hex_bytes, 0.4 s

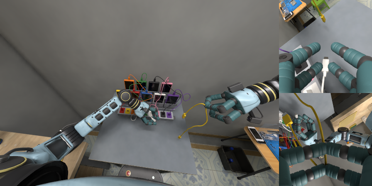R 234 295 173, -80 60 -6, -31 -50 -81, 0, tips 19 -3 107, 19 5 108, -19 5 108, -19 -5 108. L 84 501 242, 73 62 -29, -59 34 -73, 15, tips 19 16 131, 19 -15 131, -19 -12 130, -19 12 131. Base. Camera 623, 0 75 67, 100 0 0

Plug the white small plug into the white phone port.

800800800800800800FFF80080080080080080080080080080080080076E59762071C3ECC8CDCE800800800800800800800800800800800800800800800
